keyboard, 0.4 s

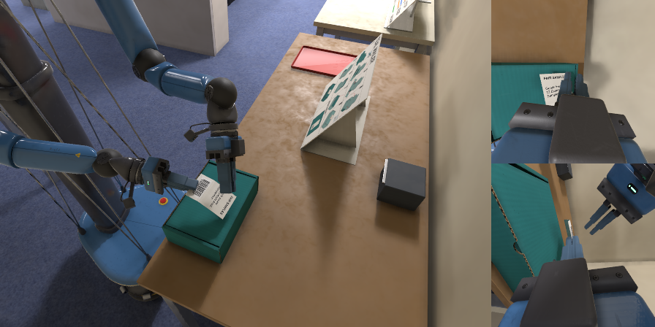R -138 597 445, 96 18 -19, 17 -98 -8, 0. L -44 563 412, 6 71 -70, -45 -61 -66, 10. Base. Camera 1547, 0 75 66, 100 0 0

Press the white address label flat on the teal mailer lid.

R> x1 L> x10
